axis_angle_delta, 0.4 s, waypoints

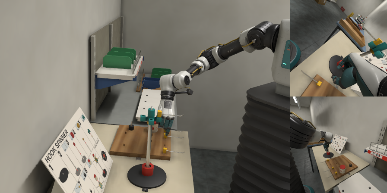R 353 -366 139, 5 -5 -100, 63 78 -1, 15, tips 15 26 124, 15 68 126, 7 43 74, -10 40 66, -21 40 59. Base. Camera 1223 509 764, -60 -72 -35, -78 62 6

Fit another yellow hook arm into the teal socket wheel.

position: -2.7 -2.3 -9.1; rotation: -0.34 -0.49 -0.80 5.3; gripper: 1.5; thumb: 0.0 0.0 0.0; index: 0.0 0.0 0.0; middle: 0.0 0.0 0.0; ring: 0.0 0.0 0.0; little: 0.0 -0.1 0.0
base: 0.0 0.0 0.0
